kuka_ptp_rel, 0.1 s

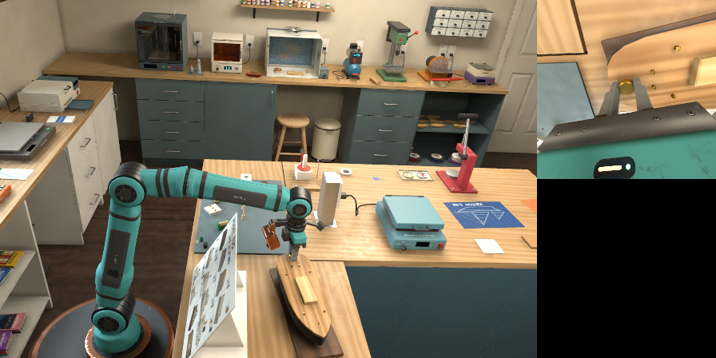R joints 3 7 91 0 82 166, 729 -33 106, 0 0 -100, 20 -98 0, 25. Base. Camera 537 -1240 1127, 6 86 -51, 100 -4 6

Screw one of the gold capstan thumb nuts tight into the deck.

PTP_REL {A1 0.01, A2 0.00, A3 0.00, A4 0.05, A5 0.01, A6 0.04}
GRIP(40.2)
